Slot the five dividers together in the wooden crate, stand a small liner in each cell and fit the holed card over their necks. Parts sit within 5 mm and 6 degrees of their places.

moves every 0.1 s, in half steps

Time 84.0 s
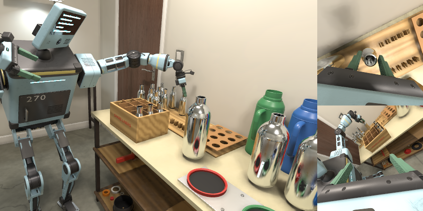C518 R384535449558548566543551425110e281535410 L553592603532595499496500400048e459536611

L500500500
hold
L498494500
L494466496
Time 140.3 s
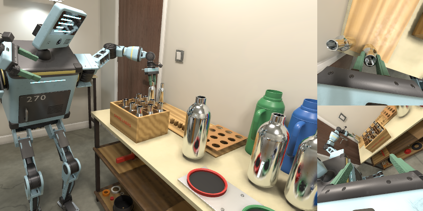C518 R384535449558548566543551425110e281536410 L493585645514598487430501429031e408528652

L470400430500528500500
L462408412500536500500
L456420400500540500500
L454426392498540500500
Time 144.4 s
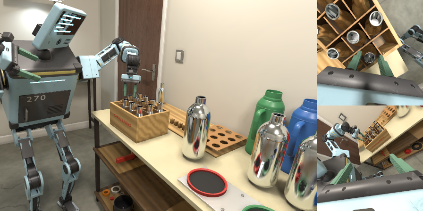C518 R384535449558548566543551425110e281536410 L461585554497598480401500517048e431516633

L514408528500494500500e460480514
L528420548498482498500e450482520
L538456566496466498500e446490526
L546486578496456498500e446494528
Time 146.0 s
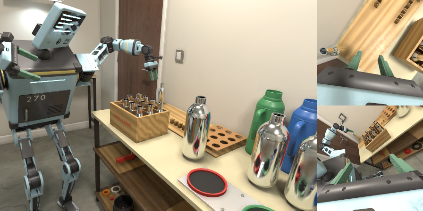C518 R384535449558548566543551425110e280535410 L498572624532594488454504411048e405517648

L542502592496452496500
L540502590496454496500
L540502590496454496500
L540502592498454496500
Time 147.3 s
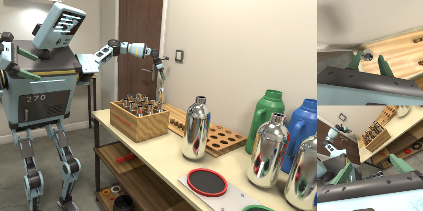C518 R384535449558548566543551425110e280535410 L514577662540592506514500401048e417522646

L500526500
L500552500
L502564500
L502556500
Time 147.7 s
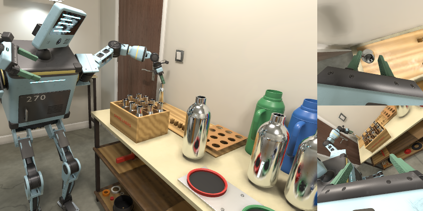C518 R384535449558548566543551425110e280535410 L514586663540592506514500401048e417525647

L500538500
L498518500500500498472
hold
L500500500500500500500
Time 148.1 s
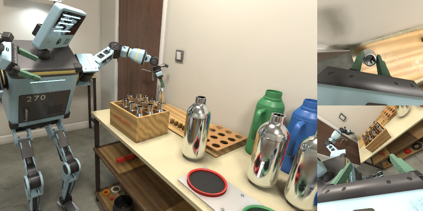C518 R384535449558548566543551425110e281535410 L514592662541591506514500401031e417526648

hold
L500494500
L498464494
L494430486500504500500
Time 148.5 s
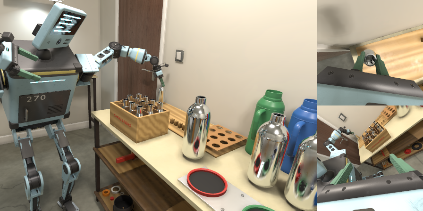C518 R385535449558548566543551425110e281535410 L514589662540591506514500401030e417525648

L486412468500518500500
L480410448500534500500
L474418432500544500500
L470426424500548500500e472482500
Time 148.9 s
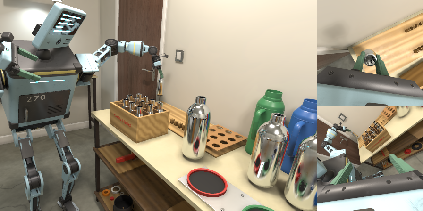C518 R384535449558548566543551425110e281535410 L511572653540592499496500400030e411520647

L468432418500548498500e476482498
L466434414500550500500
L464438416500550500500
L464440414500550500500
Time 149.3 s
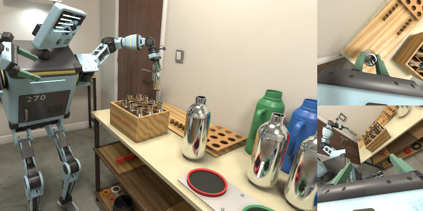C518 R384535449558548566543551425110e281536410 L503556633536592483456501410030e407518647

L462442410498550500500
L458446408498550500500
L456450408500548500500e504492494
L454454406500548500500
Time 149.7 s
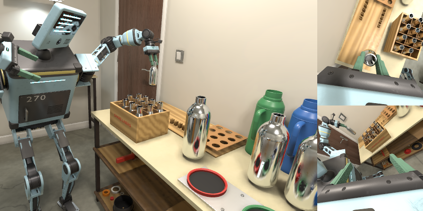C518 R384535449558548566543550425110e281535410 L494544613528592471427501432030e407517646

L450458404500550500500e524512500
L448464404498550500500e532518500
L446472404498550500500e530508492
L442478402500550500500e528500488
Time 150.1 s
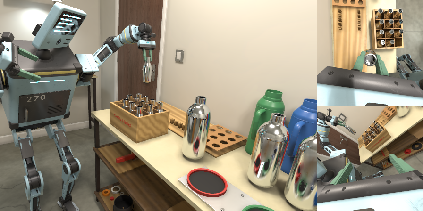C518 R384535449558548566543551425110e281536410 L483536592515592463407500464030e413518645

L440486400500550500500e530496486
L438494402500550500500e532496484
L438506404498548502500e534500482
L436516404498548502500e536500480
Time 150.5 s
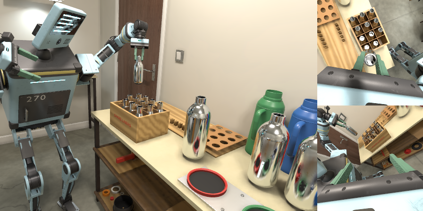C518 R384535449558548566543551425110e281536410 L471534574502592461400501496030e419517642

L434524408498548500500e538500478
L434534410498550500500e540498474
L434546414500550500500
L438556422500546500500
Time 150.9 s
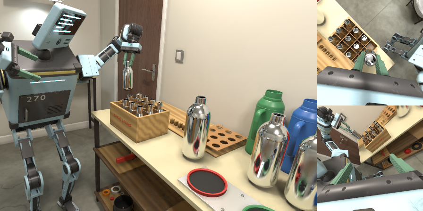C518 R384535449558548566543550425110e281536410 L455542551486592463407500537030e427516636

L456560444498530502500
L474558466498514502500
L488538484e510508498
L496518494
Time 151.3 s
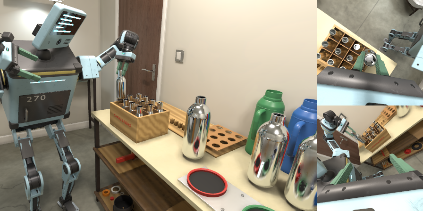C518 R384535449558548566543551425110e281535410 L448553543480592465414500550030e433518633

L498506498
hold
hold
L498522498
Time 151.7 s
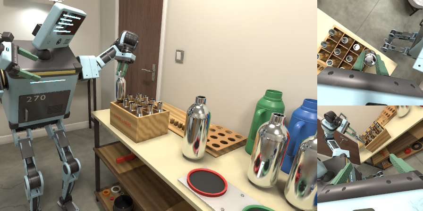C518 R384535449558548566543551425110e281536410 L447554543480592465413500550030e433518633

L498550494498500502500e510520506
L500580496e516536510
L500600500e518544512
L498608502e516542510
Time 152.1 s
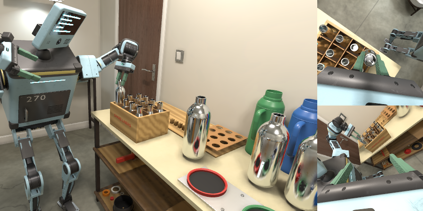C518 R384535449558548566543551425110e281536410 L447567542479591464413500550030e436525635

L498602502e512530504
L500582500
L500558500
L500536502
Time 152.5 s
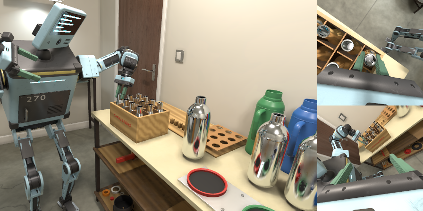C518 R384535449558548566543551425110e281536410 L447589542479591464414500550030e439531636

L500520502
L500508500
hold
hold
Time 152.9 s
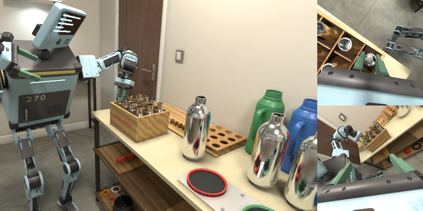C518 R384535449558548566543551425110e281536410 L447591542479591465414500550030e439531636

L500500500500500500518
hold
hold
hold
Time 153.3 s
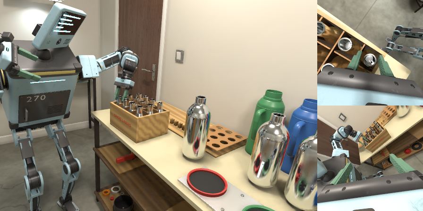C518 R384535449558548566543551425110e281536410 L447591542479591465414500550048e439531636

L500484500
L500456500
L500438500
L498432500e490480498
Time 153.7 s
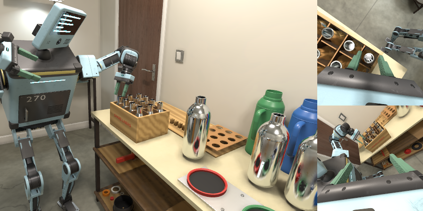C518 R384535449558548566543551425110e281536410 L447582542479591465413500550048e438530636

L500446500
L500476500
L500496500
hold
hold
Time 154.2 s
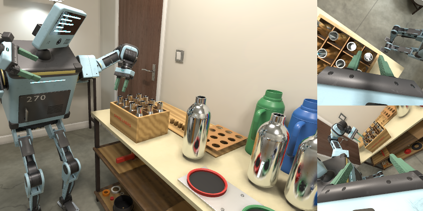C518 R384535449558548566543551425110e281536410 L447576542479591465413500550048e437528636

B502499501
B507497504
B514495507
B522492511
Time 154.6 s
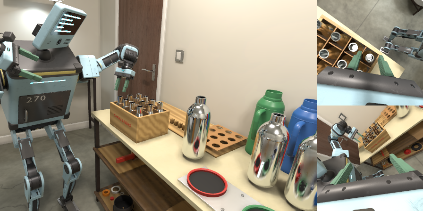C518 R387535447557548567544550426110e283536407 L448576540480591464413500549048e437528634

B529489515
B535487519
B541485522
B547483525
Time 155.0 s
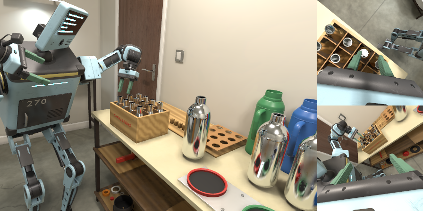C518 R401535434553548570549550429110e298536390 L456576532482591463410500543048e439528626

B552481528
B556480530
B559479531
B563478533
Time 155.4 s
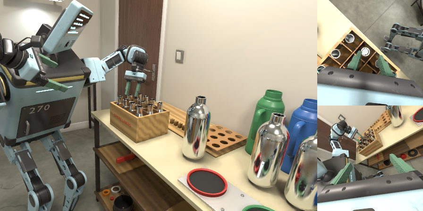C518 R423535418546548575555550434110e324536365 L469576520486591461406500535048e443528612

B565477535
B566477536
B566477535
B565477534
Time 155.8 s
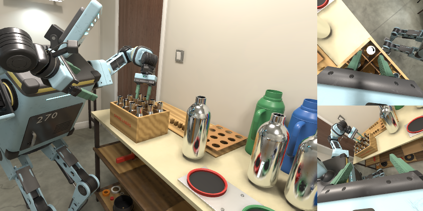C518 R450535401538548579562551440110e357536338 L485576507490591460403500524048e449528597

B565477535
B563478534
B559479532
B555480529
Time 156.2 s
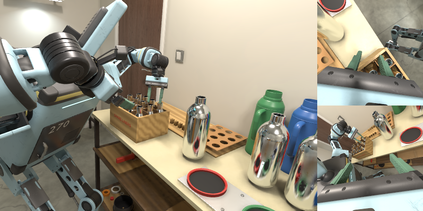C518 R478535388529548583568551447110e391536316 L501577497494591459401500514048e456528583

B551482527
B546484524
B540485522
B533487518
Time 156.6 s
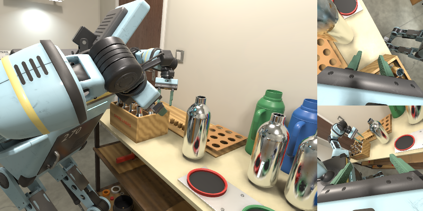C518 R498535381523548585571551452110e418536302 L513577492497591459400500507048e462528573

B527490515
B521492511
B514495507
hold
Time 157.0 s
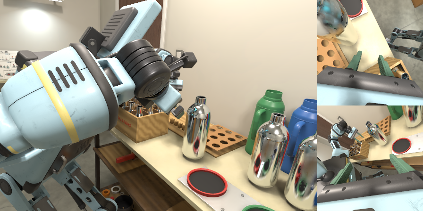C518 R506535378521548585573551454110e431536296 L518577489498591459400500504048e466528568

hold
L496498503500500500500
hold
hold
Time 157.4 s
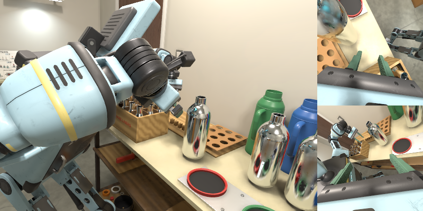C518 R505535378521548585573551454110e431536296 L518576490498591459400500505048e466527568

hold
hold
E501500
E515501
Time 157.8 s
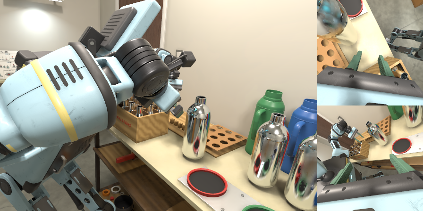C518 R505535378521548585573551454110e431536296 L518576490498591459400500504048e466527568

E542503
E575505
E599506
E607506
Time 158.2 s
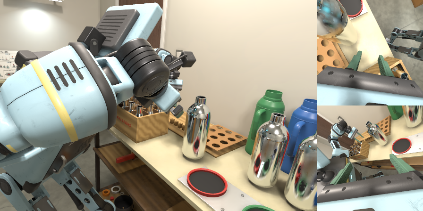C518 R506535378521548585573551454110e432536296 L518576489498591459400500504048e466527568

E593505
E562503
hold
hold
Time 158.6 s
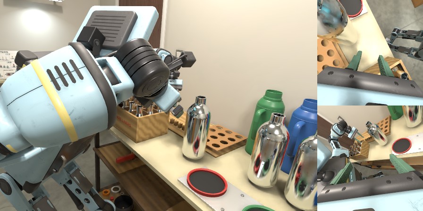C518 R506535378521548585573551454110e432536296 L518576489498591459400500504048e466527568

hold
hold
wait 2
L511470503
L526444506500498500500
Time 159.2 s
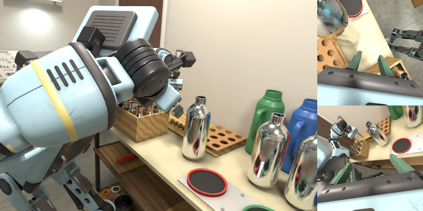C518 R506535378521548585573551454110e432536296 L519574490498591459400500504048e466527568

L555450514508490502500e524450469
L581468520517482507500e538424448
L602482525522478507500e553422433
L615492529523476506500e564434425
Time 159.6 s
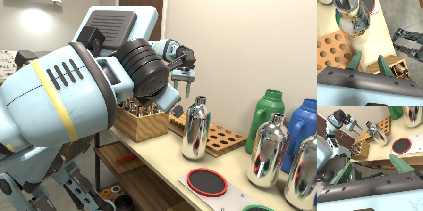C518 R505535378521548585573550454110e432535296 L532566493498594467400496495048e474513558

L622504533524474507500e575450419
L620512533524474507500e586482427
L619524536523474506500e594512438
L616536538523474506503e594532443
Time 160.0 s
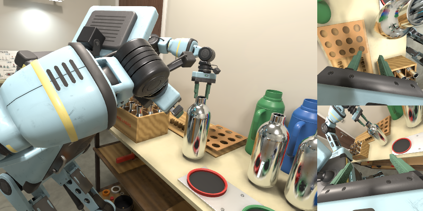C518 R506535378521548585573550454110e432535296 L561568501497599487404493473048e493508541

L609552539523474506500e593546441
L598566536523474506500e587558442
L587584535522474504500e580568446
L571598535522476504500e569576452
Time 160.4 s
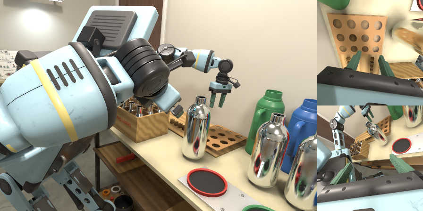C518 R506535378521548585573550454110e431535296 L583582508492600503411494455051e513521528

L552610533523476506500e560580455
L536614529522478504500e548580463
L523604522517482502500e535570472
L515582515510490502500
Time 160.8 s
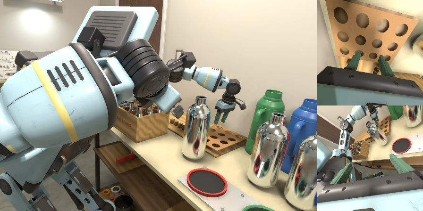C518 R506535378521548585573551454110e432536296 L591606514486598516419498441051e524538519

L509550509
L503526505502500499500
L501508502
hold
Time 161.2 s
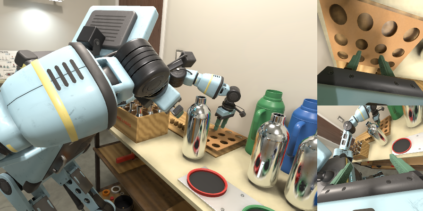C518 R506535378521548585573551454110e431535296 L592613515486597518420500440051e525542518

hold
hold
R499506512506502508500 L500526500
R500514525511502517500 L498554501
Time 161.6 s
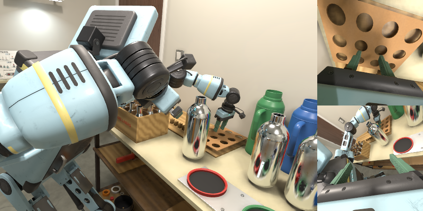C518 R505536380520546587570555455110e432536296 L592617515486597518420500440051e526543518

R502522538516504526500 L498566501
R500526547521506532496 L500558500
R495526550523506535500 L502538499
R493526547524506537492 L500518500500500500465
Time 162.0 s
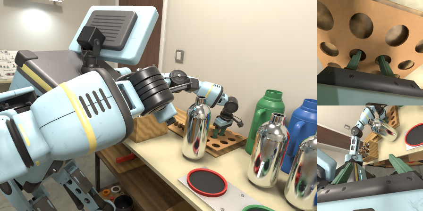C518 R505541390513536592552577463102e436539296 L592627515486597518420500440051e527550517

R492526545524506537500
R492526545522506536497 L500496500
R492524545520506537500e519512506 L500462500
R491524543521504539496e519512506 L500426500
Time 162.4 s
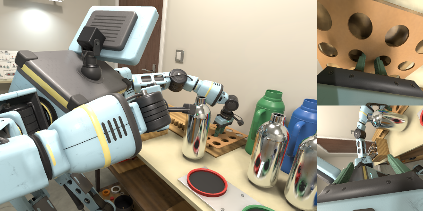C518 R504547400509523597526593475095e440543297 L592622515486597518420500440024e527548517

R489522542520504537500 L498394501
R489522540520506537496 L498380501500502500500
R489522540518506538500 L499374498500502500490
R489522540518504538496 L497374499
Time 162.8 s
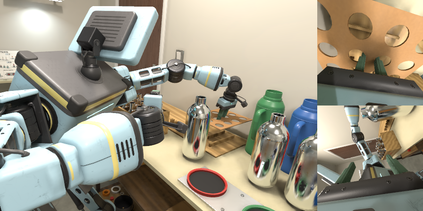C518 R501552409508511599497599489087e444547298 L592596515487598518419500441024e524537518

R489522540517504541500 L489374501
R491522539517504541496 L476380506500496500500
R488522538516504539500 L453396509500480500500
R489520538516502539497 L431416514501464502500
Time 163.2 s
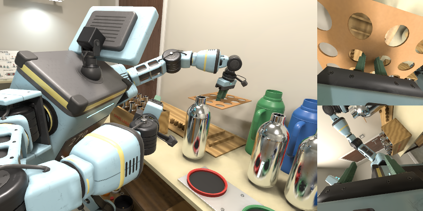C518 R499557418509501600467594502080e449554300 L585572516486598517426501433024e518525521

R488520538514502540500 L414430517499454503500e440444562
R490520537515504540496 L407440518499452503500e432452568
R490520537515504542500 L398442518499452503500
R490520537515502540496 L397446519499454503500
